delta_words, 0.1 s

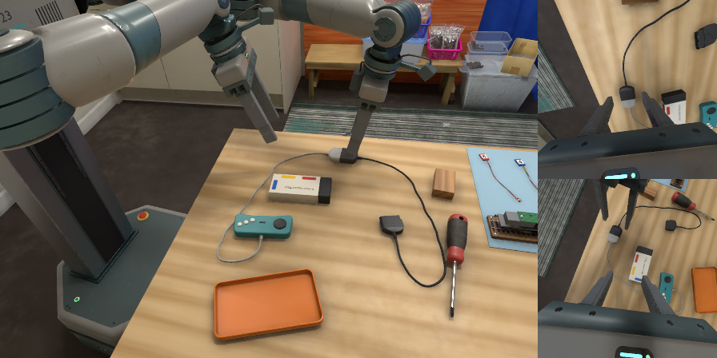R -33 416 618, 35 94 -2, -6 0 -100, 66. L 154 499 663, -18 98 6, -31 0 -95, 66. Camera 563, -6 67 74, 100 9 0

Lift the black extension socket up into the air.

R right 2 down 2 away 9 ccw 1 tipright 1 L down 4 near 1 tipaway 0
